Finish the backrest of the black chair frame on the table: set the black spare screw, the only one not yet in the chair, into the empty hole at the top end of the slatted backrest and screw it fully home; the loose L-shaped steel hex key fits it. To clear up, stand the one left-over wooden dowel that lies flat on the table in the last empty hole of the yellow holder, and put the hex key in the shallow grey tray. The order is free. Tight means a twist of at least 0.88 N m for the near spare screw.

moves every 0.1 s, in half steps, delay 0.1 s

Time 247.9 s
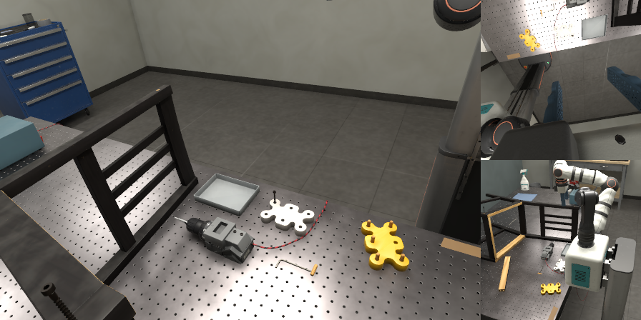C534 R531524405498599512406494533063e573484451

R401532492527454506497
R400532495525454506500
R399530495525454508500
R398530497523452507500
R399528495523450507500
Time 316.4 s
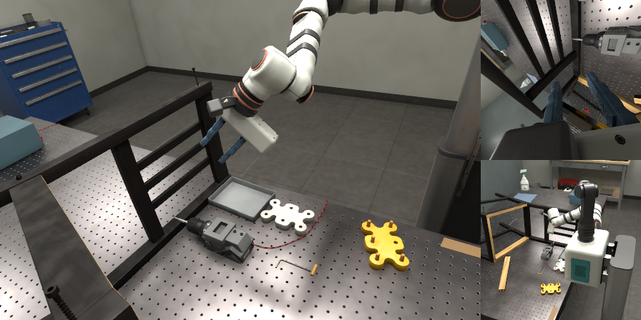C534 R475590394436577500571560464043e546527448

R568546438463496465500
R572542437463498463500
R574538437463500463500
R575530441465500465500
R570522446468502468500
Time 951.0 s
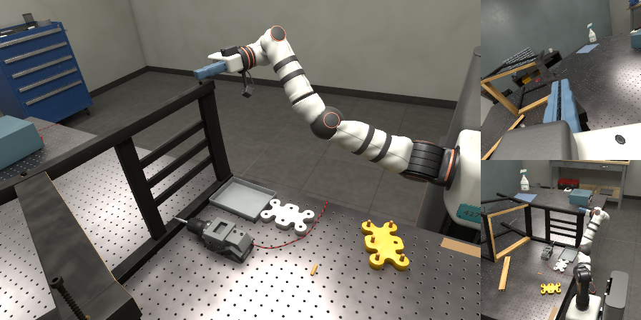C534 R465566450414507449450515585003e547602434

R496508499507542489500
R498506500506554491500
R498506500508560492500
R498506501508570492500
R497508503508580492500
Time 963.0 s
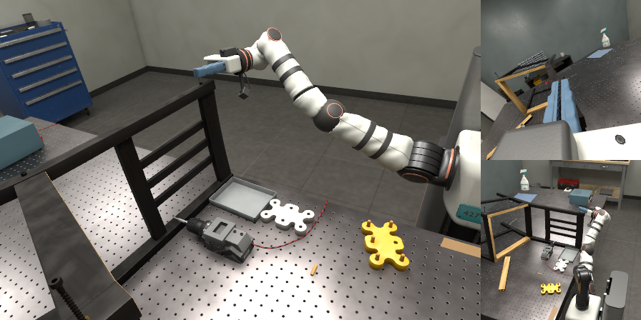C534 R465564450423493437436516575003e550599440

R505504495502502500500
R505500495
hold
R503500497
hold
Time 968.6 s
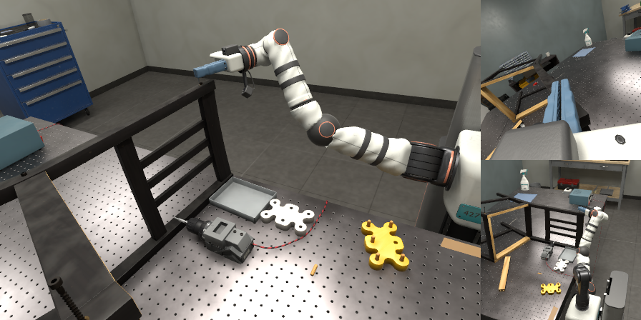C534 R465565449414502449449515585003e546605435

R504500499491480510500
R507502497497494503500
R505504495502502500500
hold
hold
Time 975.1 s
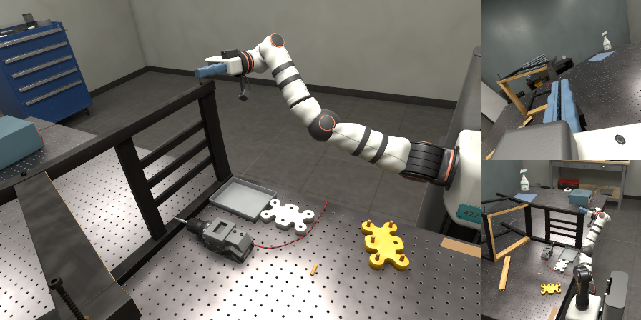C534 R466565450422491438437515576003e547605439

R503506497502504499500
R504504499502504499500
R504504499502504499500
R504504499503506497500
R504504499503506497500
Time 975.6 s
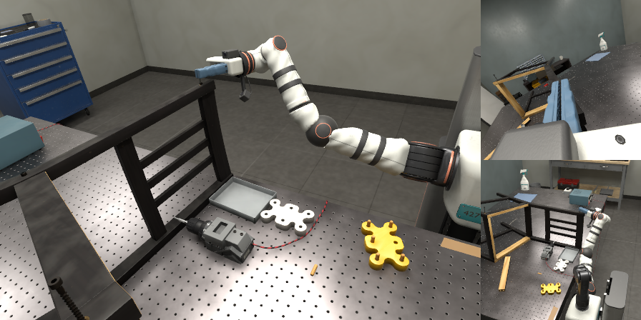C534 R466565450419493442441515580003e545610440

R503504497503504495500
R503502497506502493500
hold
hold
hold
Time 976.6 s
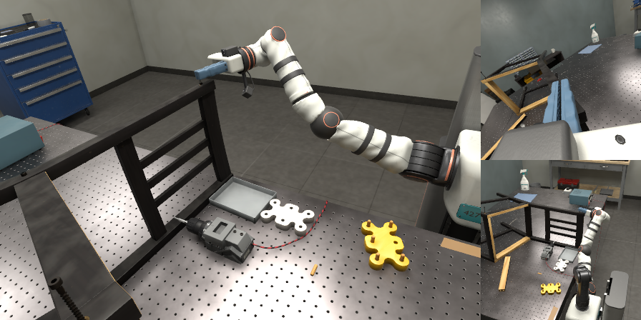C534 R465566449416506446448515584003e548600435

R497508497507528487500
R496508499509542490500
R498508500508550492500
R499508498508556492500
R499508498508558492500
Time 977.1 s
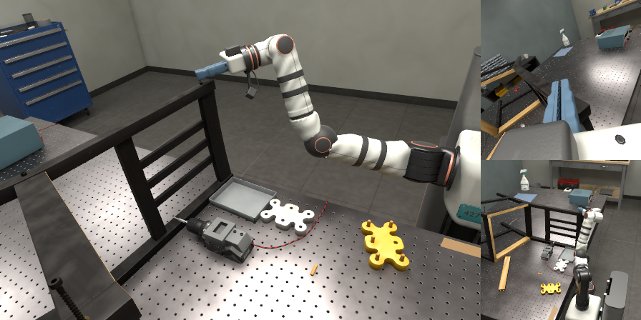C534 R465566450402515484485512598003e542614429

R500506498506542493500
hold
hold
R499506498502514499500
hold
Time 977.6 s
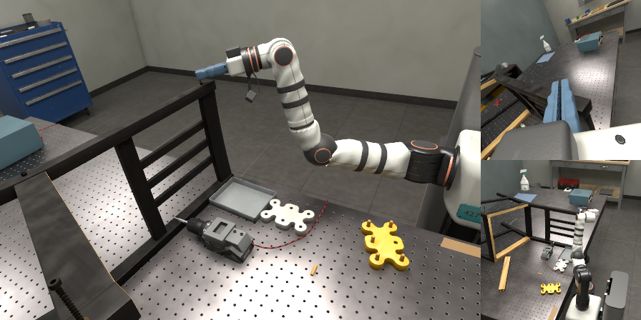C534 R465566450401517497499511599003e541615426

hold
hold
hold
hold
hold
hold
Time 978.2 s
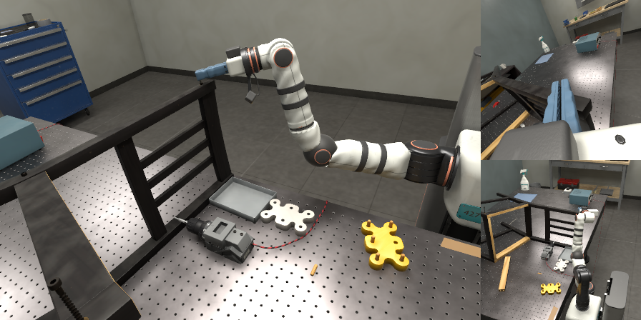C534 R465566450401517499501510599003e541616425

R499506498503514497500
R499506498503518497500
R499506498503522497500
R499506498503524497500
hold
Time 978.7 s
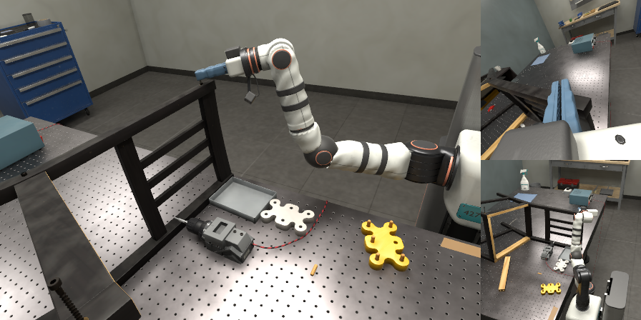C534 R465566450402518506508510599003e541615423

hold
hold
R499506498
hold
hold
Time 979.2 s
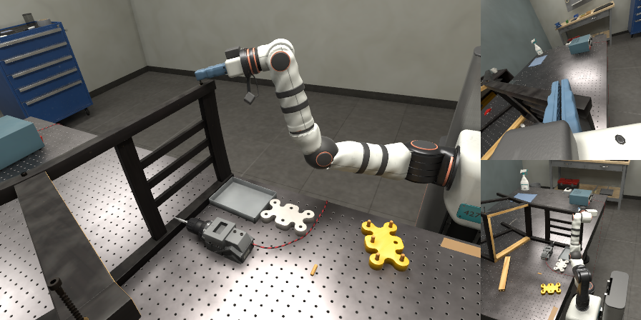C534 R465566450402518508510510599003e541615422

hold
hold
R499506498502508499500
hold
hold
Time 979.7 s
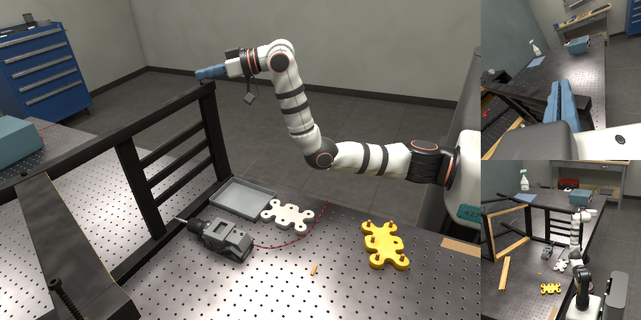C534 R465566450402518510512509599003e541616422

hold
R499506498503512497500
R501506496503520497500
R501506496503524497500
R501506496503522497500
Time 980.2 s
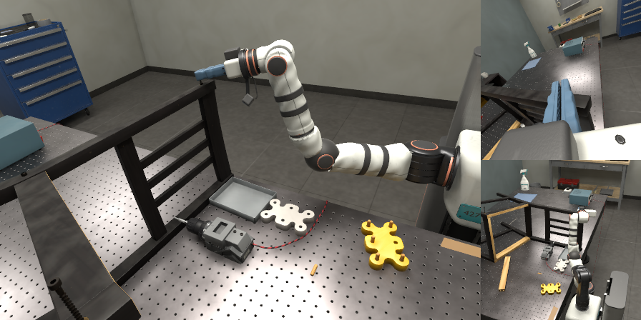C534 R465566450404518521522508597003e541616419

R501506496503514497500
hold
hold
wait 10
R500506498501520496500
R500508498503536495500
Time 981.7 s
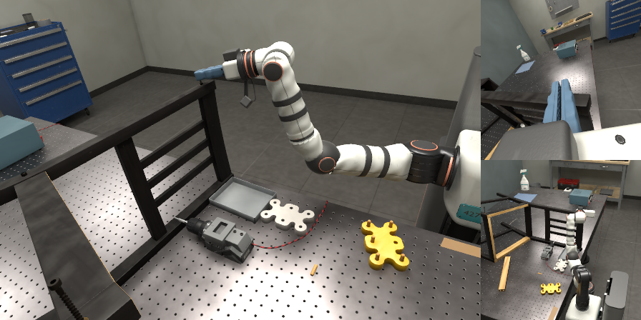C534 R465566450405518526528507596003e541615416

R500508498504540493500
R500508498502538492500
R500506498501526494500
hold
hold
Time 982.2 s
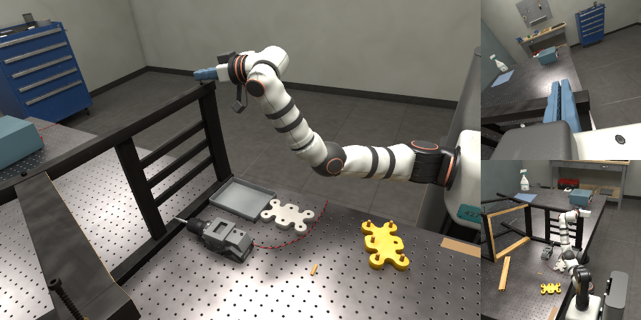C534 R465566451416520550552503586003e543612410

R502508499501522496500
R502508500503538495500
R502508500504542493500
R502508500503540495500
R502506499503526497500
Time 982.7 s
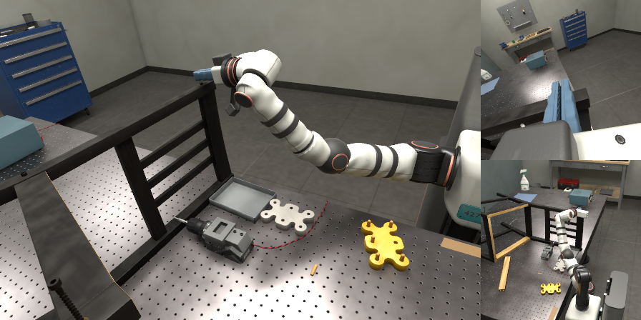C534 R465566451427521565567500575003e545607408

hold
R500506498500508500500
hold
hold
hold
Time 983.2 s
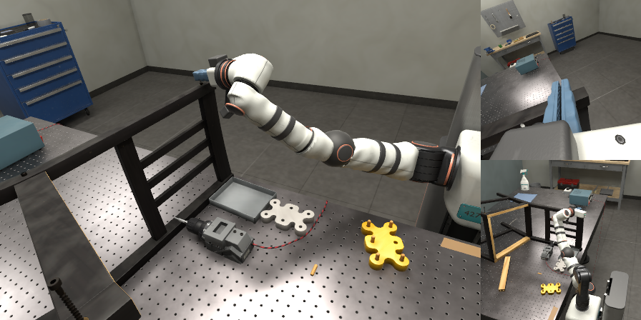C534 R465566451435520574575498566003e546603408

hold
hold
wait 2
R501506496498492500500
R501506496496484499500
R501506496496482499500
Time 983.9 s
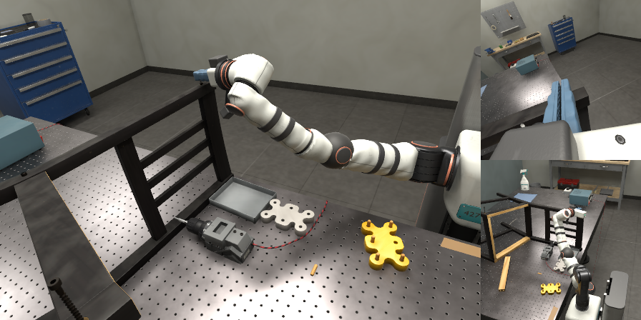C534 R465566451431520569571499571003e545606408

R501506496496484499500
R501506496498490500500
hold
hold
R501506496499492498500
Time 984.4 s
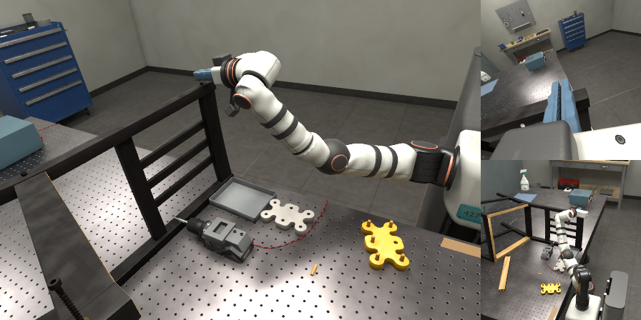C534 R465566451426520564565500576003e544609408

R501506496496484499500
R501506494496480499500
R501506494496482499500
R501506494498488500500
hold
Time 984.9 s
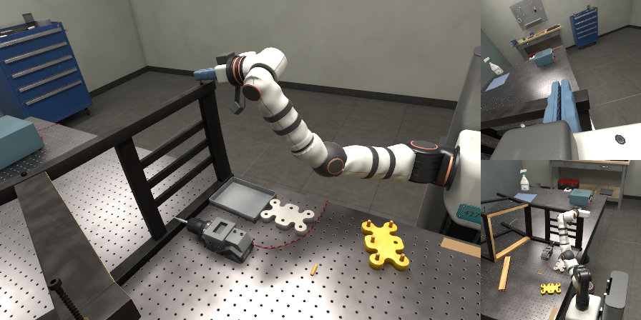C534 R465566451418519553555502584003e543612409

hold
R499506496497488497500
R499506496497480497500
R501506496497486497500
R501506496499494498500
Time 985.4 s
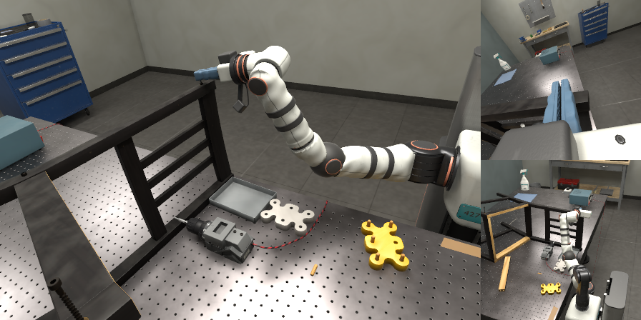C534 R465566451413520546547503588003e542613411

hold
hold
R501506496497490497500
R501506494496484499500
R501506494498486500500
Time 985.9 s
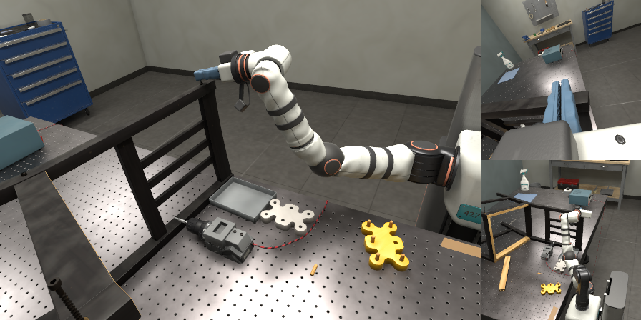C534 R465566451411519542544504590003e542614412

hold
hold
R499506496497490497500
R499506494497484497500
R501506494499486498500
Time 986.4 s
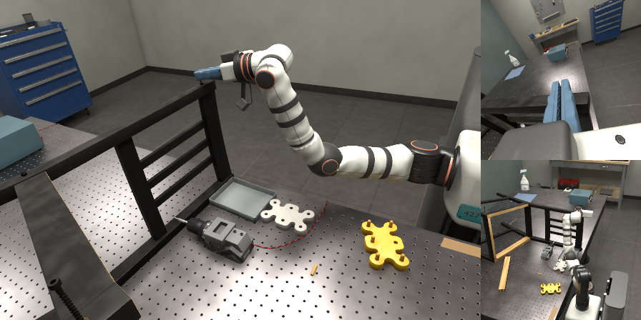C534 R465566451408519535536506593003e542615414

hold
hold
hold
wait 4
R501506496499510496500
R501504496499524494500
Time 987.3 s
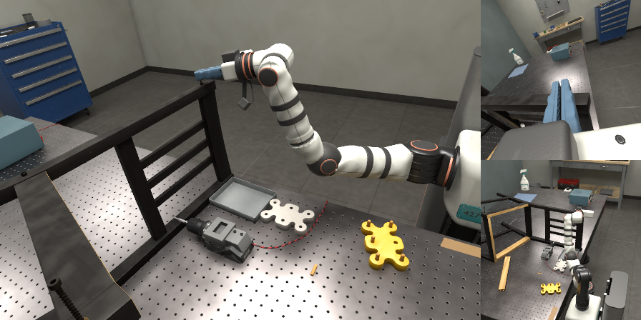C534 R465566451409518537539505592003e542615414

R501504496502526492500
R501504496501522494500
R501498496
R501492496498492500500
R499492498493456504500
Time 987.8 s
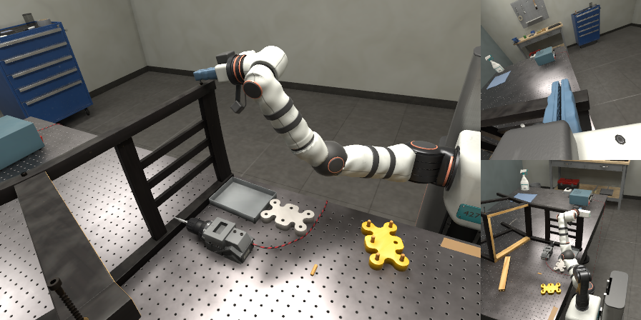C534 R465566451417521552553502585003e543611409

R497494495490420508500
R497496493489406512500
R504494493488402516500
R512492494489416520500
R513494497489434522500
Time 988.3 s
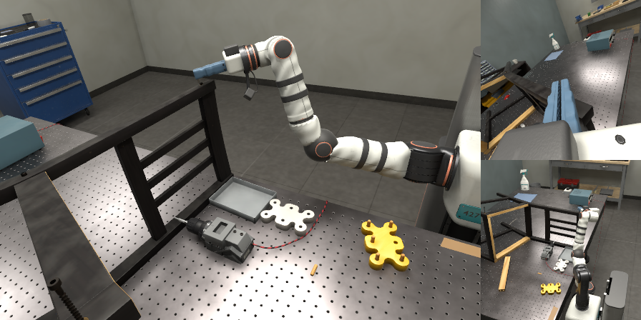C534 R464565449405511472474513596003e543612430

R508496500487446522500
R506498501485456519500
R504504499491478510500
R505506497
hold
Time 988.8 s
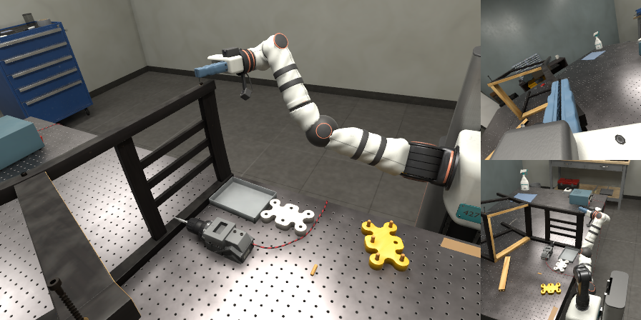C534 R465565450417495444444515581003e545608438

R503500497500502500500
hold
hold
R500504498500502500500
R502504499500504500500
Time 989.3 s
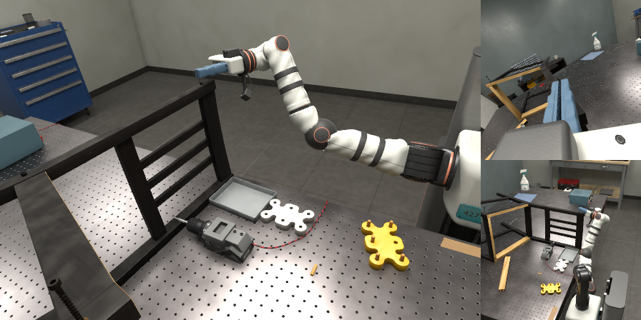C534 R465565449416495446446515582003e545612439

R504504499502504499500
R504504499503504497500
R504504499503506497500
R504504499503506497500
R502506500504504493500
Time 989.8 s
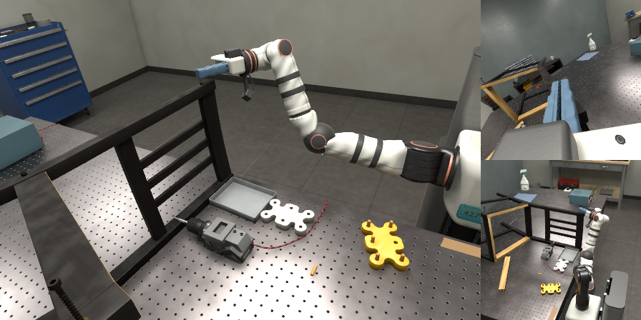C534 R466566450414498450450514585003e544617442

R500504498504502491500
R503500497503502495500
hold
hold
R502502499502502499500
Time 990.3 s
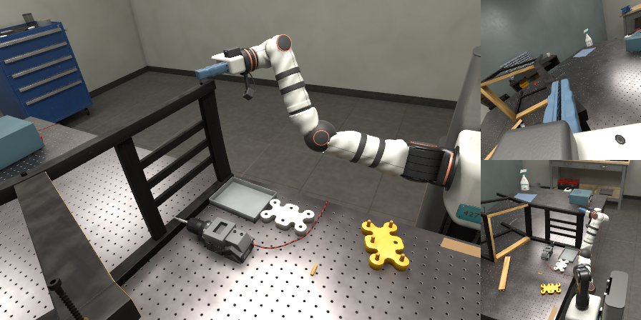C534 R466566450413502451452515586003e544612437

R501504496503504495500
R499506496504504491500
R499508496507506489500
R499508496507516489500
R499508498507528487500
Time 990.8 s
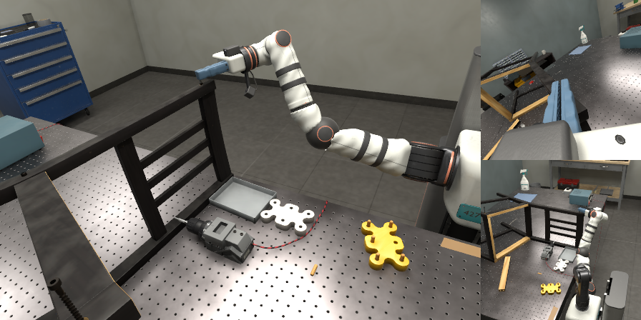C534 R465566449410509458460514590003e544609433

R497508497507542487500
R499508498509552490500
R499508498508556492500
R498508500506558491500
R498508501506564491500
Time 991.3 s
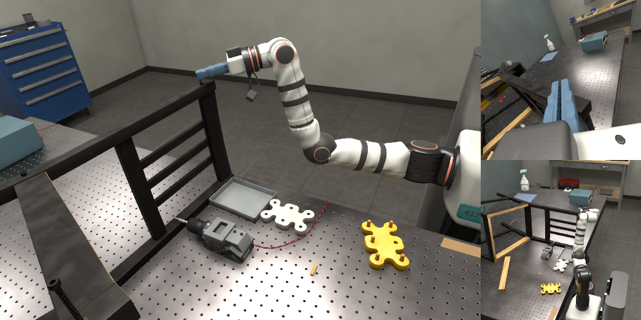C534 R465566450402517501502510599003e541615424

R498508501508566492500
R500508500510552494500
hold
hold
hold
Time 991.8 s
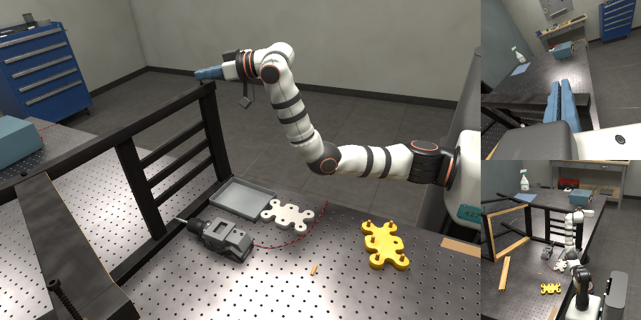C534 R465566450406519530531506595003e541615416

R498508500501520496500
R500508500501534494500
R500508500504540493500
R500508500504536493500
R500508498503524497500
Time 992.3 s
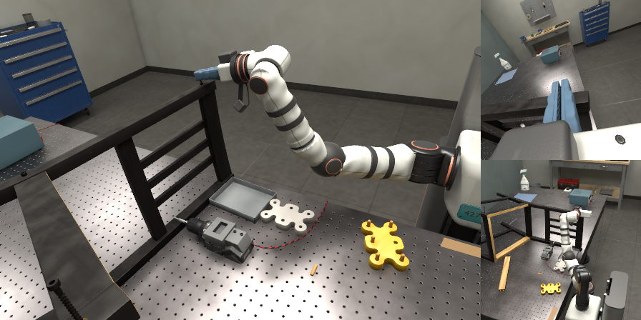C534 R465566451415520549550503587003e542613411

R500508498500512498500
hold
hold
R500510502501532494500
R501510504504554491500
